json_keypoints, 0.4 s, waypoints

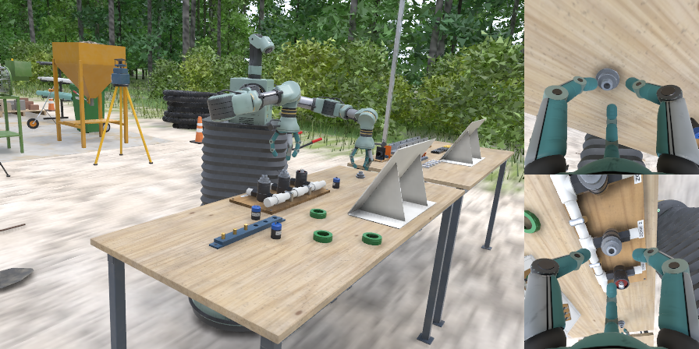R 233 -425 175, 0 1 -100, -28 96 0, 69, tips 0 -43 147, 37 21 146, -37 21 146. L 580 21 63, 0 0 -100, 54 -84 0, 48, tips 0 32 146, 27 -16 146, -28 -16 146. Base. Camera 352 -2026 484, -13 96 -24, 99 14 6
{"right": {"points": [233.2, -425.7, 294.6, 246.1, -467.8, 174.4, 220.9, -382.3, 174.8], "thumb": [0.0, -42.7, 146.6], "index": [36.9, 21.0, 146.4], "middle": [-36.9, 21.3, 146.5]}, "left": {"points": [579.9, 21.1, 182.6, 598.1, -7.2, 62.6, 561.4, 49.8, 62.7], "thumb": [0.0, 31.8, 146.5], "index": [27.5, -16.2, 146.3], "middle": [-27.9, -15.7, 146.3]}, "base": [0.0, 0.0, 0.000]}

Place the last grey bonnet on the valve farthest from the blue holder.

{"right": {"points": [233.0, -425.7, 294.4, 246.0, -467.8, 174.2, 220.7, -382.2, 174.6], "thumb": [0.0, -42.6, 146.6], "index": [37.1, 21.1, 146.4], "middle": [-36.8, 21.3, 146.4]}, "left": {"points": [578.4, 30.2, 142.1, 596.8, 1.8, 22.1, 559.9, 58.9, 22.2], "thumb": [0.0, 31.9, 146.5], "index": [27.5, -16.4, 146.3], "middle": [-28.0, -15.6, 146.2]}}
